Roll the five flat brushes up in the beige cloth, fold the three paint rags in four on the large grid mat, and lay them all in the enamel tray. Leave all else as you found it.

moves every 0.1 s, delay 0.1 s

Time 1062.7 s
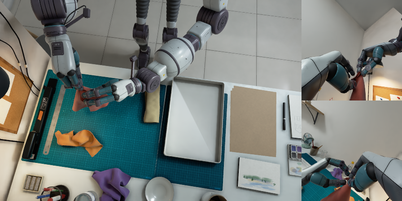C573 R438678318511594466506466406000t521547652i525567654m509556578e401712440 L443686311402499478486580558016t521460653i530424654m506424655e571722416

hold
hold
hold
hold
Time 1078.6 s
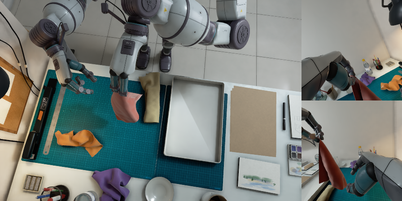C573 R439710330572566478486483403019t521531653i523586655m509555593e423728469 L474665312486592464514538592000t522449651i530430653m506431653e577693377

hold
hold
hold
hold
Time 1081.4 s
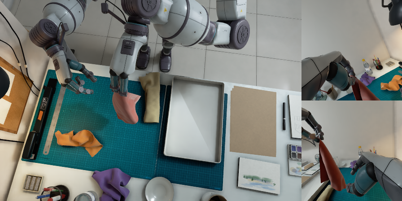C573 R439710330572566478486483403019t521531653i523586655m509555593e423728469 L474665312486592464514538592000t522449651i530430653m506431653e577693377

hold
hold
hold
hold
hold
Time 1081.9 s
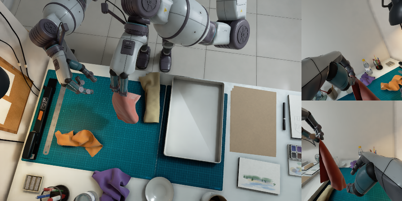C573 R439710330572566478486483403019t521531653i523586655m509555593e423728469 L474665312486592464514538592000t522449651i530430653m506431653e577693377

hold
hold
hold
hold
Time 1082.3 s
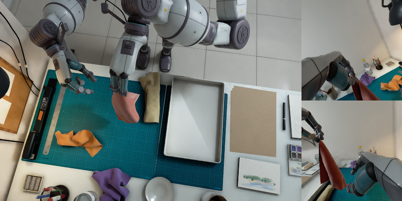C573 R439710330572566478486483403019t521531653i523586655m509555593e423728469 L474665312486592464514538592000t522449651i530430653m506431653e577693377

hold
hold
hold
hold
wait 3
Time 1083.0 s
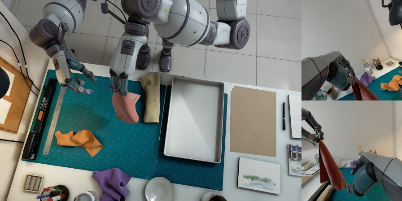C573 R439710330572566478486483403019t521531653i523586655m509555593e423728469 L474665312486592464514538592000t522449651i530430653m506431653e577693377

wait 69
L500500500501499495500
L499500500501498490500
L498499499501497488500
L498500499502496488500
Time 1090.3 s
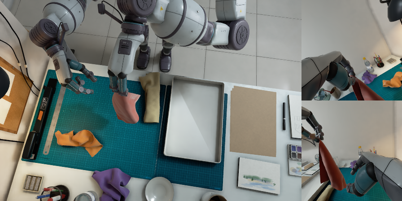C573 R439710330572566478486483403019t521531653i523586655m509555593e423728469 L474665312492593465515536592000t522449651i530430653m506431653e575691375

L499500500502496487500
L499499500502497487500
L498499500502497488500
L498500499502497488500
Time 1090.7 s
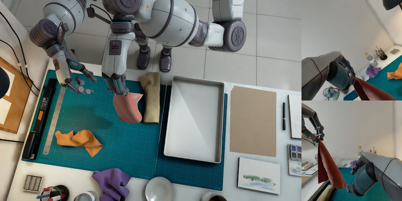C573 R439710330572566478486483403019t521531653i523586655m509555593e423728469 L474665312513594467516531594000t522449651i530430653m506431653e569685369

L498500500501497488500e488482488
Re504501499 L497500500501497488500e491478485
L493497501500499491500e504457475
L495499501501500494500e519434466
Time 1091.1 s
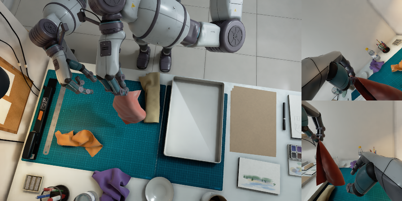C573 R439710330572566478486483403019t521531653i523586655m509555593e423728468 L474665312529591469517527595000t522449651i530430653m506431653e564678364

R500499499 L503498499501498496500e525424466
L506502498502498496500e517439477
L503501498502498497500e508454485
L499499500502498495500e500451486
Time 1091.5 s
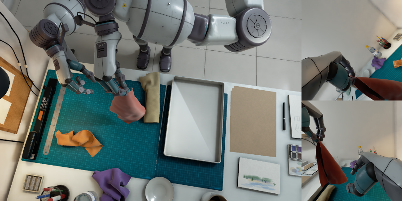C573 R439711330572566478486483403019t521531653i523586655m509555593e424728468 L474666312536588470517525595000t522449651i530430653m506431653e571651352

L498500500502498492500e493441486
L498500499503497490500e487437488
L499499499503497489500e482440492
L499500500502497489500e478448495
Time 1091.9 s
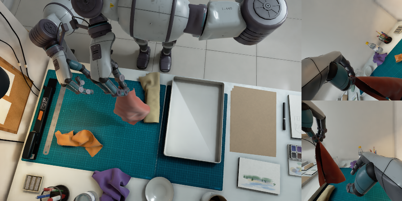C573 R439710330572566478486483403019t521531653i523586655m509555593e424728468 L475666312547584473517522596000t522449651i530430653m506431653e569629346

L499500499502497489500e476454498
L498500499502497488500e474459500
L498499499502497488500e472463502
L499501500502497491500e478474502
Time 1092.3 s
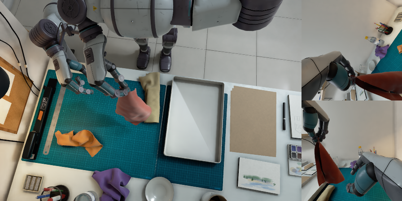C573 R439710330572566478486483403019t521531653i523586655m509555593e424728468 L475666312564574478516516597000t522449651i530430653m506431653e559609345

hold
hold
hold
hold
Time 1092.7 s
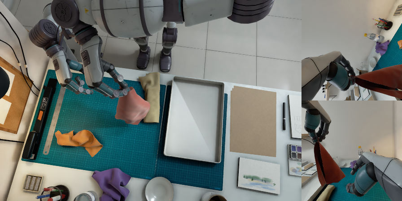C573 R439710330572566478486483403019t521531653i523586655m509555593e423728468 L475666312569570480514514598000t522449651i530430653m506431653e553602346

hold
hold
hold
hold
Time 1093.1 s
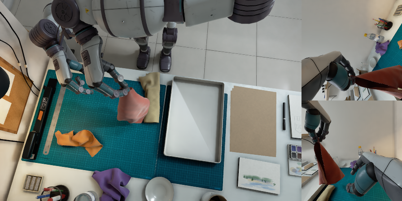C573 R439710330572566478486483403019t521531653i523586655m509555593e424728468 L475666312568570480514514598000t522449651i530430653m506431653e554602346

hold
hold
hold
hold
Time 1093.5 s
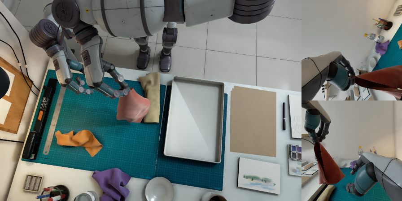C573 R439710330572566478486483403019t521531653i523586655m509555593e424728468 L475666312568570480514514598000t522449651i530430653m506431653e554602346

hold
hold
hold
hold
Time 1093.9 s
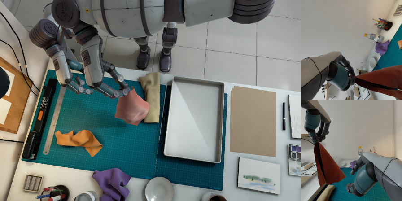C573 R439710330572566478486483403019t521531653i523586655m509555593e424728468 L475666312568570480514514598000t522449651i530430653m506431653e554602346

hold
hold
hold
hold
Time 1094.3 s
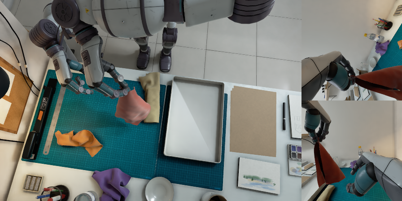C573 R439710330572566478486483403019t521531653i523586655m509555593e424728468 L475666312568570480514514598000t522449651i530430653m506431653e554602346

hold
hold
hold
hold
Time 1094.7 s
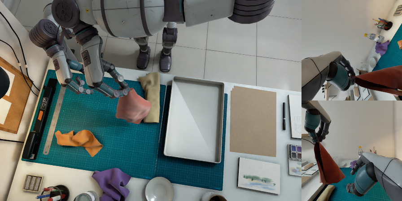C573 R439710330572566478486483403019t521531653i523586655m509555593e424728468 L475666312568570480514514598000t522449651i530430653m506431653e554602346

hold
hold
hold
hold
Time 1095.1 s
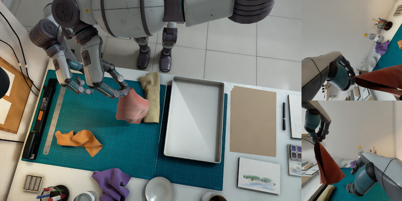C573 R439710330572566478486483403019t521531653i523586655m509555593e424728468 L475666312568570480514514598000t522449651i530430653m506431653e554602346

hold
hold
hold
hold
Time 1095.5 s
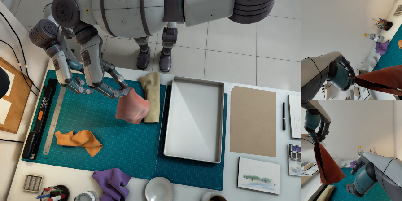C573 R439710330572566478486483403019t521531653i523586655m509555593e424728468 L475666312568570480514514598000t522449651i530430653m506431653e554602346

hold
hold
hold
hold
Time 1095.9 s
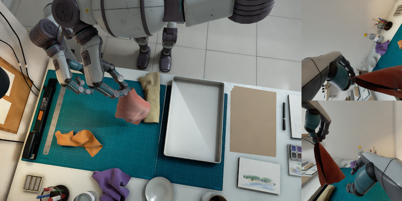C573 R439710330572566478486483403019t521531653i523586655m509555593e424728468 L475666312568570480514514598000t522449651i530430653m506431653e554602346

hold
hold
hold
hold
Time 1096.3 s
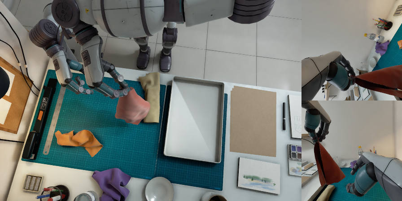C573 R439710330572566478486483403019t521531653i523586655m509555593e424728468 L475666312568570480514514598000t522449651i530430653m506431653e554602346

hold
hold
hold
hold
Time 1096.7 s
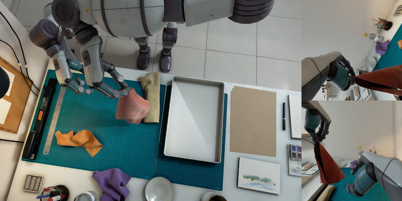C573 R439710330572566478486483403019t521531653i523586655m509555593e424728468 L475666312568570480514514598000t522449651i530430653m506431653e554602346

hold
hold
hold
hold
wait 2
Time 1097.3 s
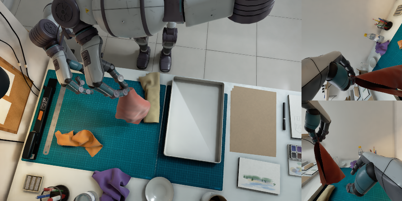C573 R439710330572566478486483403019t521531653i523586655m509555593e424728468 L475666312568570480514514598000t522449651i530430653m506431653e554602346

hold
hold
hold
hold
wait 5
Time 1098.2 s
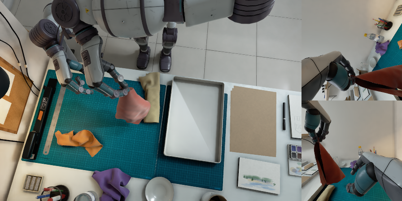C573 R439710330572566478486483403019t521531653i523586655m509555593e424728468 L475666312568570480514514598000t522449651i530430653m506431653e554602346

hold
hold
hold
hold
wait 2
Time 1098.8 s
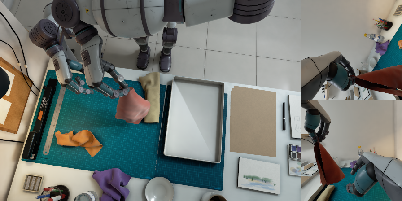C573 R439710330572566478486483403019t521531653i523586655m509555593e424728468 L475666312568570480514514598000t522449651i530430653m506431653e554602346

hold
hold
hold
hold
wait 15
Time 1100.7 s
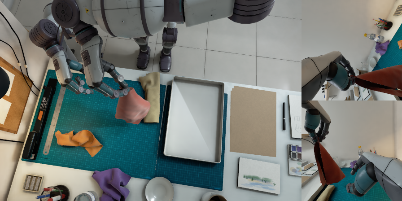C573 R439710330572566478486483403019t521531653i523586655m509555593e424728468 L475666312568570480514514598000t522449651i530430653m506431653e554602346

hold
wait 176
L500500500503504498500e500486502
L500500500507509495500e501476503
L500498500508511494500
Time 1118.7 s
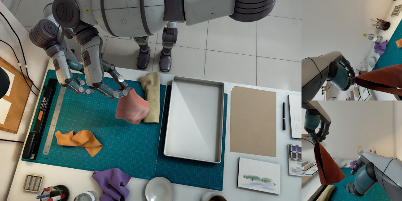C573 R439711330572566478486483403019t521531653i523586655m509555593e424728468 L475666312569570480516512598000t522449651i530430653m506431653e554601346

L500501501509510495500
L501500500509510496500e509492501
L501499499509510496500
L501500500509510495500
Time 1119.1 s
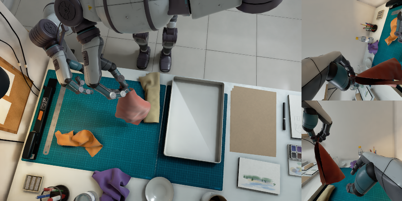C573 R439710330572566478486483403019t521531653i523586655m509555593e424728468 L476666312571566477533497594000t522449651i530430653m506431653e556594347

L501501501509510495500
L501500500509511495500
L501500500509511495500
L501500500509510495500
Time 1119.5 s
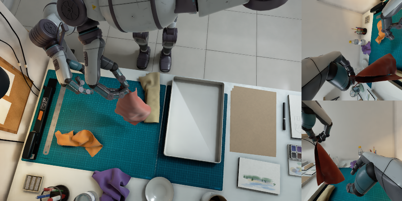C573 R439710330572566478486483403019t521531653i523586655m509555593e424728468 L476666312573564475545484588000t522448651i530430653m506431653e559592347

L501500500509510495500
L500500500509510496500
L501500500509510496500
L501500500509510495500e505495501
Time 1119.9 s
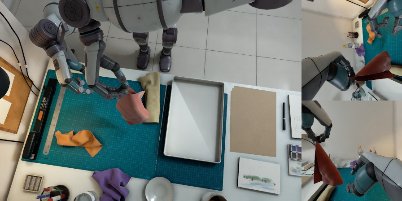C573 R439710330572566478486483403019t521531653i523586655m509555593e424728468 L476666312573562472555469577000t522448651i530430653m506431653e561592347

L501500500508511495500
L500500501505512495500
L501501501502513496500
L502501501500514497500e514503500
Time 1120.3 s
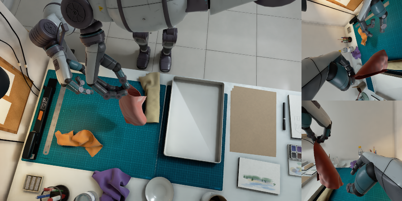C573 R439710330572566478486483403019t521531653i523586655m509555593e424728468 L476666312573559465565457562000t522448651i530430653m506431653e564590348

L503500500500514497500
L503500500500515497500
L503500500499515497500
L503501500499515497500
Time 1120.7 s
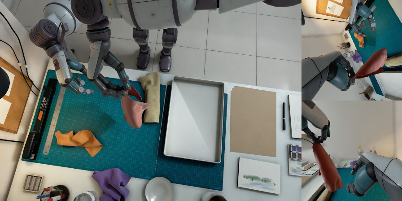C573 R439710330572566478486483403019t521531653i523586655m509555593e424728468 L477666311566556450575454548000t522448651i530430653m506431653e569590348

L502501500499514496500
L503500500500514496500
L503500500500514496500
L503500499500515497500
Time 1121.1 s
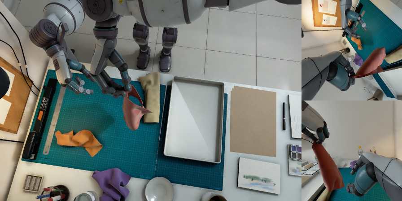C573 R439710330572566478486483403019t521531653i523586655m509555593e424728468 L478666311558552437580450532000t522448651i530430653m506431653e575589348

L503501500500515497500
L503501500500514497500
L503500499499514496500
L503500499499515496500t501496499e515494504
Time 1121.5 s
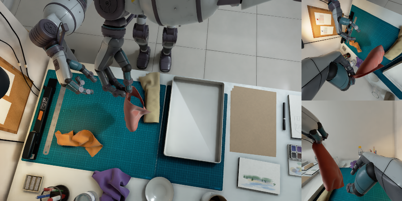C573 R439710330572566478486483403019t521531653i523586655m509555593e424728468 L478666310547549427583447517000t522448651i530430653m506431653e581589350

L503500500500514497500
L502500500500509498500
hold
hold
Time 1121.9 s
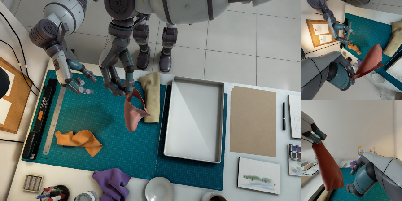C573 R439710330572566478486483403019t521531653i523586655m509555593e424728468 L479666310535547419582443502000t522448651i530429653m506431653e587587351

hold
hold
hold
L501500500
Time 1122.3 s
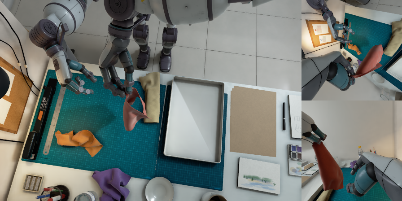C573 R439710330572566478486483403019t521531653i523586655m509555593e424728468 L479666309535547419582443502000t522448651i530429653m506431653e587587351

hold
hold
hold
hold
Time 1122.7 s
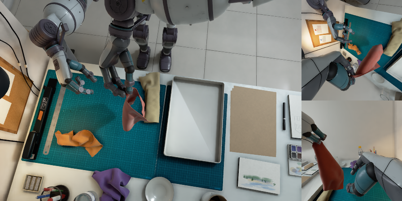C573 R439710330572566478486483403019t521531653i523586655m509555593e424728468 L479666309535547419582443502000t522448651i530429653m506431653e587587351

hold
hold
hold
Lt501496499
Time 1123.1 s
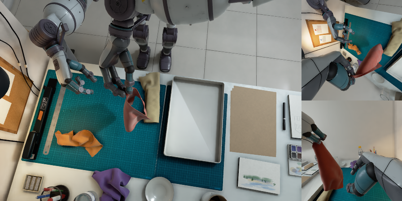C573 R439710330572566478486483403019t521531653i523586655m509555593e424728468 L479666310535547419582443502000t522448651i530429653m506431653e587587351

hold
hold
hold
hold
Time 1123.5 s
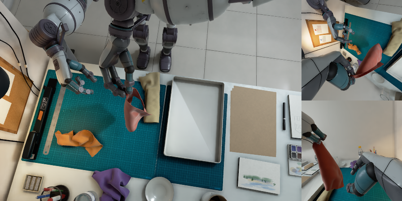C573 R439710330572566478486483403019t521531653i523586655m509555593e424728468 L479666309535547419582443502000t522448651i530429653m506431653e587587351

hold
hold
hold
hold
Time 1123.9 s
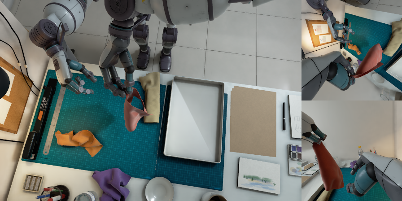C573 R439710330572566478486483403019t521531653i523586655m509555593e424728468 L479666309535547419582443502000t522448651i530429653m506431653e587587351

hold
hold
hold
hold
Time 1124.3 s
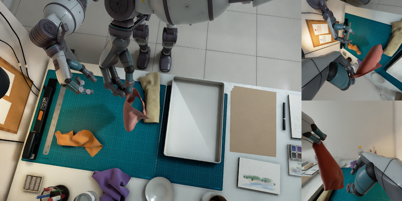C573 R439710330572566478486483403019t521531653i523586655m509555593e424728468 L479666309535547419582443502000t522448651i530429653m506431653e587587351

hold
hold
hold
hold
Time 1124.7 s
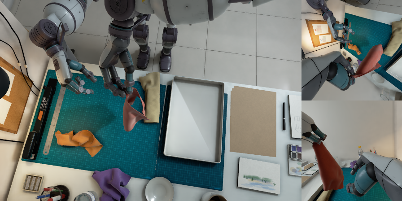C573 R439710330572566478486483403019t521531653i523586655m509555593e424728468 L479666310535547419582443502000t522448651i530429653m506431653e587587351

hold
hold
hold
hold
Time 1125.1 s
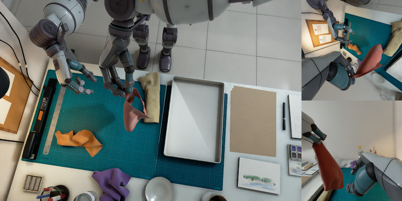C573 R439710330572566478486483403019t521531653i523586655m509555593e424728468 L479666309535547419582443502000t522448651i530429653m506431653e587587351

hold
hold
hold
hold
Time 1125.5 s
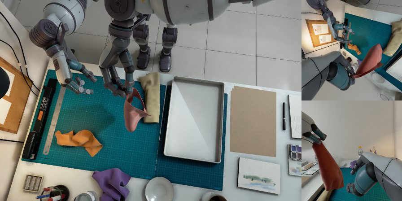C573 R439710330572566478486483403019t521531653i523586655m509555593e424728468 L479666309535547419582443502000t522448651i530429653m506431653e587587351

hold
hold
hold
hold
